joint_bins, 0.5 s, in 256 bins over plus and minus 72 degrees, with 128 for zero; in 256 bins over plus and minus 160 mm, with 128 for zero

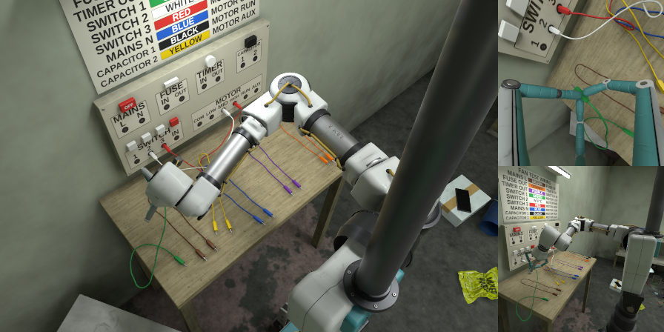R joints 99 12 -100 116 60 -91 -74, 586 101 116, 52 -5 -85, -86 -1 -52, 7, tips 0 -6 164, 11 5 168, -11 4 168. Torso joints 287. Base. Camera -17 295 1036, 44 -41 -80, -66 -75 1

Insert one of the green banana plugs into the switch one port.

124 123 111 105 103 137 120 0 128 128 128 128 128 128 129 129 127 128 128 128 128
